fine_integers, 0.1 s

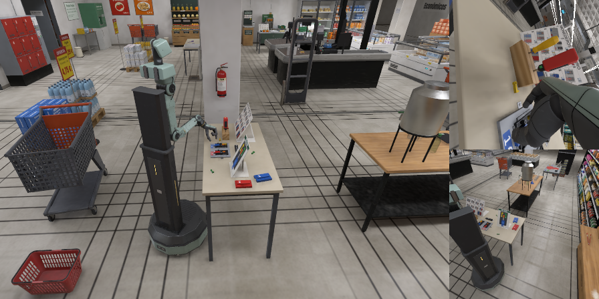R 500 -159 925, -20 -38 -90, 89 -46 0, 33, tips 19 20 149, 20 92 150, 8 53 90, -14 48 80. Base. Camera -1421 -1208 2133, 77 37 -52, 43 -90 0
49975,-15856,92519,24444,14897,-5510,3291,1925,2017,14887,1961,9179,15003,819,5258,8970,-1352,4850,7958,0,0,0

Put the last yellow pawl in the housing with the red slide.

51493,-15821,92519,22773,16211,-5815,3329,1934,2061,14888,1915,9145,14997,816,5253,8975,-1354,4849,7969,11,0,-3
